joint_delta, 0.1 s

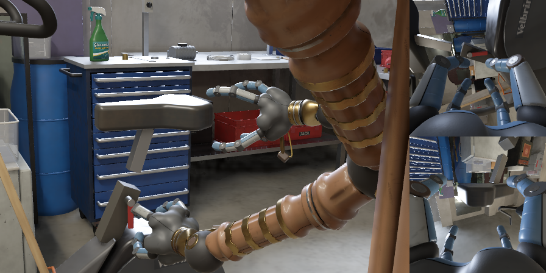R joints 77 18 -78 110 52 -37 -76, 796 -203 909, 87 46 -16, -23 68 69, 173, tips 0 -98 179, 94 0 179, 0 94 179, -95 0 179. L joints -80 52 126 82 78 -34 -95, 757 35 663, 98 1 -18, -13 -67 -73, 56, tips 0 38 179, 38 0 179, 0 -37 179, -37 0 179. Torso joints 281. Camera -327 479 1163, 86 -46 -23, -47 -88 3

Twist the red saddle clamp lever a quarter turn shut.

R548480480518519472469497t500503500i500500500m499500500r501500500 L500502503500508499491501t500501500i500500500m500500500r500500500
